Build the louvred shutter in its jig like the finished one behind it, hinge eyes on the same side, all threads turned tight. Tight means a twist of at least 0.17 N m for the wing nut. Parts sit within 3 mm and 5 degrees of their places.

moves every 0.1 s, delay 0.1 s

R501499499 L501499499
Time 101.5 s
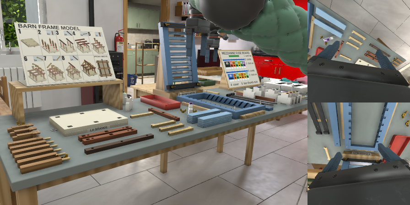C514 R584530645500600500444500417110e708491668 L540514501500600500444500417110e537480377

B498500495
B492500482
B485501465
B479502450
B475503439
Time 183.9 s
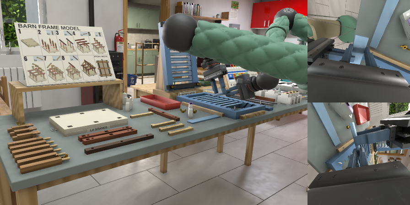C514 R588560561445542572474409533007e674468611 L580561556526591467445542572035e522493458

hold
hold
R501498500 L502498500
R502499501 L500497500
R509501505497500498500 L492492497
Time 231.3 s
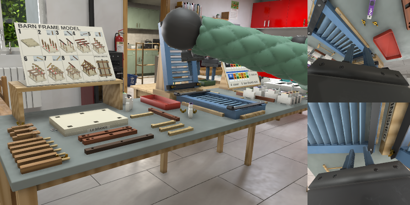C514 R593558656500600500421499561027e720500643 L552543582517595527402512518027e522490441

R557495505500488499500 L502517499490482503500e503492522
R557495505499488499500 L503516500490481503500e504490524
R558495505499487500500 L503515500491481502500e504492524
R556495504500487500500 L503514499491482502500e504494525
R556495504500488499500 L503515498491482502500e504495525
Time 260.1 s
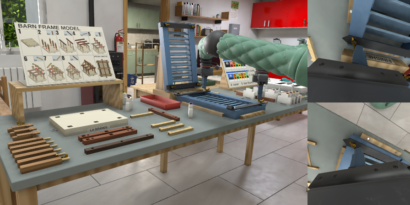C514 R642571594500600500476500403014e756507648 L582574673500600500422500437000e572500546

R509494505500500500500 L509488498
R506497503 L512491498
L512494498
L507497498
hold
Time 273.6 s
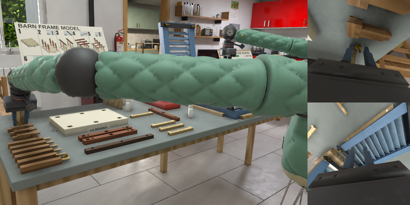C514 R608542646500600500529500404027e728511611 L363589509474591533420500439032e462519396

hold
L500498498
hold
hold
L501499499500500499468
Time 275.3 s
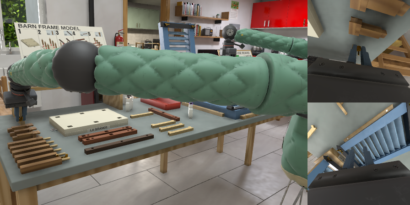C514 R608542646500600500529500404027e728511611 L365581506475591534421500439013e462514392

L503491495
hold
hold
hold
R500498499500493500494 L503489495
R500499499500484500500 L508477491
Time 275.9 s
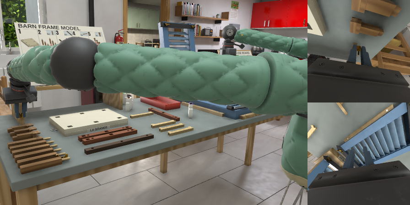C514 R608542646500600500530500405027e728511611 L366579505475591533420500439013e462513389

R499499499500476500500 L517465489e502486488
R499499499500471500500 L526463493500499500500e503483487
R499499499500469500500 L535472508e502485498
R499500500500468500500 L541486522500499500500e501490508
R498501501501469500500 L544497531500498500500e500494516
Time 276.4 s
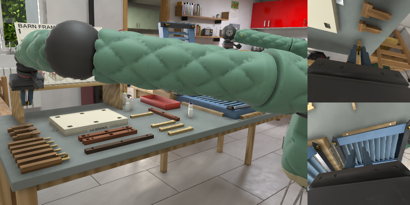C514 R608542646500600499571499429021e727511612 L379564506474591533421500438013e464504382

R498501500501468500500 L544499533e500494520
R499500499500468500500 L545499533500498499500e500495523
R499499498500468500500 L545498531500498499500e500495525
R499499499500469500500 L544498531500498500500e501494526
R499499499500468500500 L543498531500498500500e501496528
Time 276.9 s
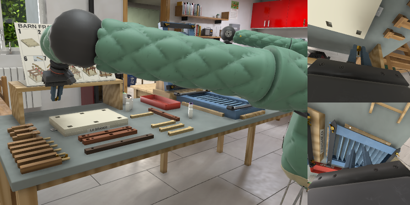C514 R607544647500600500597500475021e727511612 L399564522473591532424500436013e464500387

R498499500500468500500 L544498532e501497531
R498500500500469500500 L543499531501498500500e502495531
R498500499500469500500 L544499532501498500500e503495533
R498501500500468501500 L544498532500498500500e504495535
R496502501500467501500 L545498532500498499500e504497538
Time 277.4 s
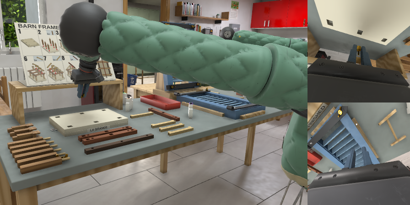C514 R606544648500600500593500537021e726511612 L424564542472591531426500433013e465494402

R496503501500468500500 L543498531500498500500e505497538
R495503501501468500500 L544499532500498500500e507497540
R496503501501469500500 L543499532500498500500e508498541
R496503501500468500500 L545498532e509499542
R496503501500468500500 L545498532501498500500e511497543
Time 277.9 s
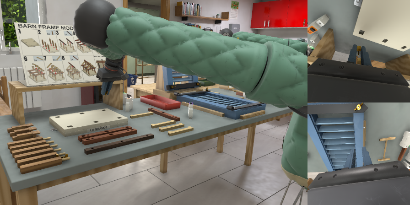C514 R604547649500600500556500583021e724511613 L447564560470591530429500430013e469490420

R496503501500469500500 L543499531
R496502501500468500500 L544498532500498500500
R495503501500468500500 L544498531500498500500e515501546
R495503501500468500500 L544498532500498500500e517500545
R496502501500468500500 L544498532501498500500e519500546
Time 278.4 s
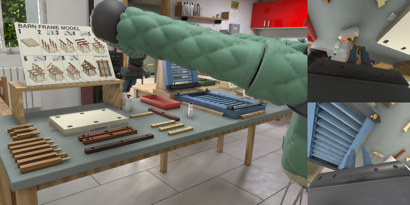C514 R601550651500600500502500600021e721512614 L470564578469591529431500427013e475487439

R496502502500468500500 L544498532e520503546
R495504502500468501500 L544498532500498500500e522504547
R494505502500468501500 L544498532e524505547
R494505503500469500500 L544499531500498500500e525506545
R493505503501468500500 L544498531501498500500e527507546
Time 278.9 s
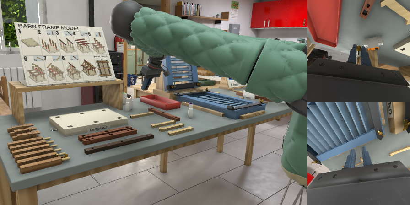C514 R599553652500600500451500587021e719512615 L490564594468591528434500425013e483486456

R492506503501468500500 L544498531501498500500e529507545
R492506502500468500500 L545498532501498500500e532509546
R493506503500468500500e486499505 L544498532500498500500e534511546
R493506503500469500500e487499505 L543498531500498500500e535511544
R493506503500469500500e486500505 L543497531e537511543
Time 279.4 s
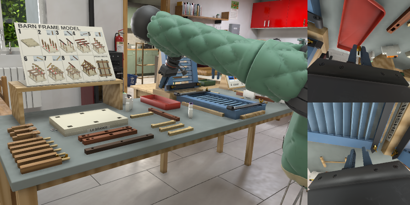C514 R595557655500600500409500541021e715512616 L515564614467591526437500422013e501487481

R493507503500468500500e486502505 L543498531501498500500e539514542
R493506503500468500500e486502505 L543498531e541516542
R492506503500468500500e486502505 L543499531501498500500e543517541
R492506503500468500500e486502505 L536504528e540520537
R493506503500469500500e486502504 L525511523500499500500e534524531
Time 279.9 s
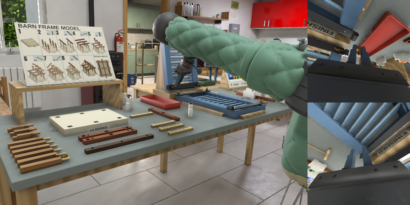C514 R591562657500600500401500484021e710512618 L537564632467591526440500420013e519491499

R494505502500474500500 L511516516
R495502501501482500500 L501516509
R497500500501490500500 L498510502501500500500
L499502499
hold
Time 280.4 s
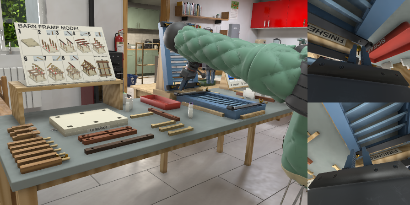C514 R588564659501600500413501451021e708512618 L541572638466591525440500420013e524496504

hold
L502502498
L503506497
L502507498
R500498498 L500504498
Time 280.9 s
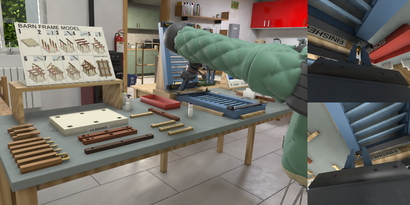C514 R588564659500600500413500451021e708512618 L542574638466591525440500420013e524498504

L500502498
L500502498
L500502498
L500502499
L501502498
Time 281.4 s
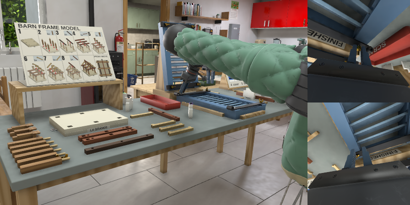C514 R588564659500600500413500451021e709512618 L542576638466591526440501420013e524499504

hold
hold
hold
L501498498500507500500e502508503
L501498498500515500500
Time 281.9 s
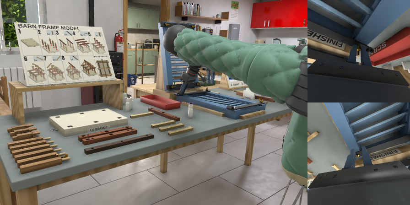C514 R588564659500600500413500451021e708512618 L542577638466591526440500420013e524499505

L500498498500519500500
L500498498500519500500
L500498498500519500500e492512497
L500498498500519500500
L500498498500519500500
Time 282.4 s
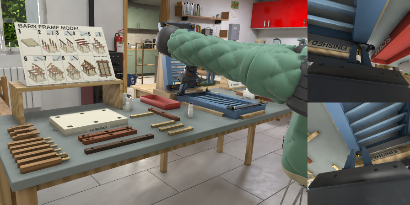C514 R588564659500600500413500451021e709512618 L542577638478591536415500448013e515500499

L500498498500519500500
L500498498500519500500e495515500
L500498498500519500500
L500499498500519500500
L500498498500517500500
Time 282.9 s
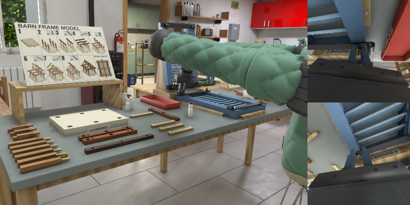C514 R588564659500600500413500451021e709512618 L542577638492591542402500480013e509505495

L500496498500511500500
L500495498
L500494498
hold
hold
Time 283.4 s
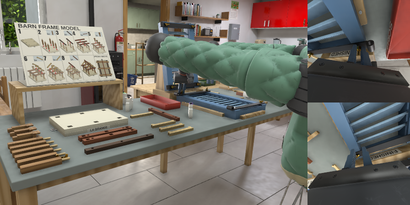C514 R588564659500600500413500451021e709513618 L542577638496591542401500490013e508507494

L500498498
hold
hold
L500498498500500500500
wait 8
L500498498500500500510
L500498498500500500507
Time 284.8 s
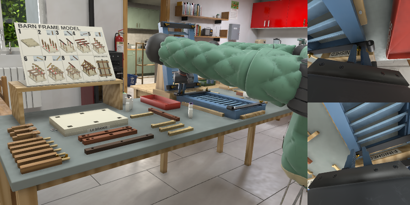C514 R588564659500600500413500451021e709512618 L542577638496591542401500490013e507507494

hold
hold
L501497499
L501486499
L499474496
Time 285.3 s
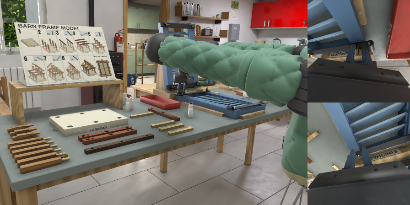C514 R588564659500600500413500451021e709512618 L542577638496591542401500490020e507507494

L492472483500497499500
L483479468499493498500e484489484
R498497497500499500500 L476488457498490498500e477489475
R497498497 L474495453498489497500e474493471
R496499497 L473499451498489497500e474496470
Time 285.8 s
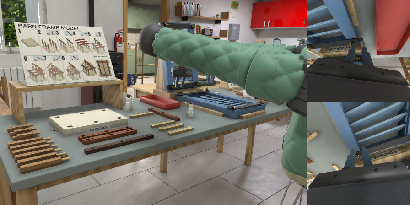C514 R588564658500600500413500451021e708512619 L534566624493591540402502479020e496497480

R495499497500499500500 L472499449497488497500e474497468
R493498496 L473499449497488497500e476498468
R492498495500498500500 L473499450497489497500e477499467
R491499494500498500500 L473500450497489497500e478499465
R490499494500498500500 L473499450498489497500e479500465
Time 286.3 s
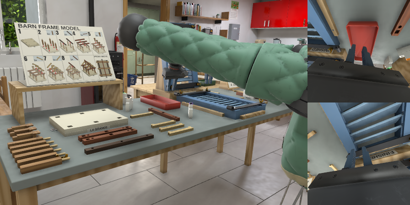C514 R584564657500600500414500449021e705512619 L521566598491593535409506459020e483492459

R488500494500498500500 L472499449498488497500e480499463
R487499493500497500500 L472499449497488497500e482500464
R487499493500497500500 L473499449497489497500e484501464
R487499493500497500500 L474499450497489498500e485502463
R486499493500497500500 L473499450497489498500e486502462
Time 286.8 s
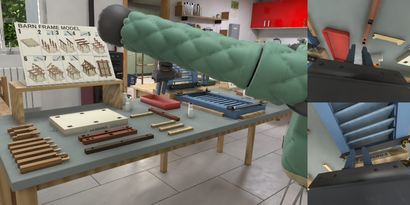C514 R578565654500600500416500445021e701511620 L508567574489595530419509442020e474490439

R486499493 L473499450497488497500e487502461
R487499493500498500500 L473499450498488497500e489502461
R486499493500497501500 L473499449498488497500e490503459
R486498493501497501500 L473499449498489497500e491505458
R486499493501497500500 L473499450497489497500e493505460
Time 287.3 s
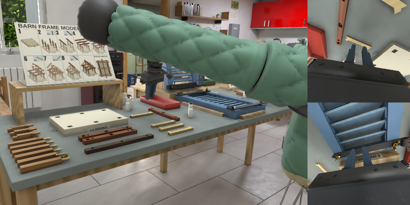C514 R571565651500600500419500441021e695511621 L494567548488596524433510426020e468489415

R486499493500497500500 L473499450497489497500e494506459
R486499493500497500500 L473499449497488497500e495508458
R487499493500498500500 L474499449498488498500e497507458
R487499493500498500500 L473499450498489498500e499507458
R486499493500497500500 L473499449497489497500e500509458
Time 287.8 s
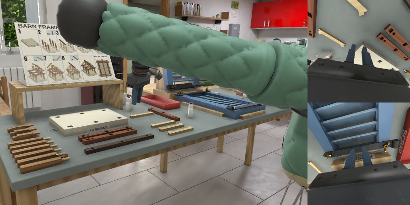C514 R564566648500600500422500437021e688510622 L480567522489598517451510414020e466491389

R486499493500497500500 L473499450497488497500e502508461
R486499493500497500500 L474498450498488497500e504507460
R487499493500497500500 L474499450498489497500e505509460
R486499492500497500500 L473499449498489498500e506510461
R486499493500498500500 L473499450497489498500
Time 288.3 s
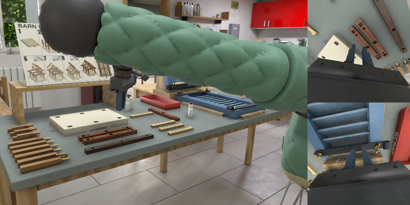C514 R556566645500600500426500433021e682510623 L467567496491599512470508405020e469494363

R486499493500498500500 L474499451497489497500
R486500493500497500500 L473499450497488497500
R487499493501497500500 L474499451498488498500e510510467
R488499494501497500500 L475499451498489498500e511509468
R489499494 L474498449498489497500e512510469
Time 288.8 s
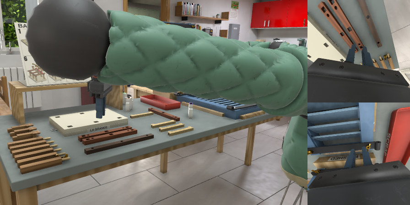C514 R549567641501600500429500430021e675509623 L453567470494600506491505401020e475500341

R490499495500498501500 L475499451497489497500e511511473
R491500496500498501500 L474499451497488498500e511513474
R492500497500498500500 L475501452497488498500e511511476
R494501497 L480515461498491498500
R496502497500499500500 L486529472499494499500
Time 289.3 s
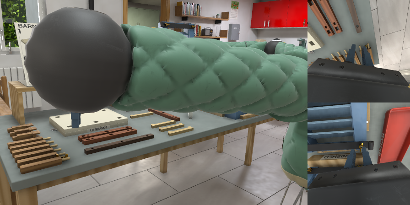C514 R543567639500600500432501427021e669509623 L438568441499600501514501401020e484508320

R498502499 L493532486499497499500
R499502500 L499526495
R501501500 L501514500
hold
L502498500
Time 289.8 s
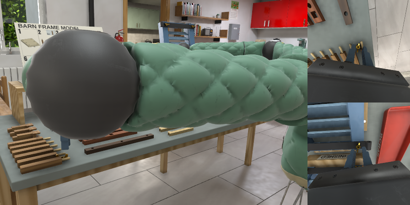C514 R541569638500600500432500426021e668509623 L435582435500600500518500402020e485512319

hold
hold
hold
R502499501 L501498501
R502500502 L502498502
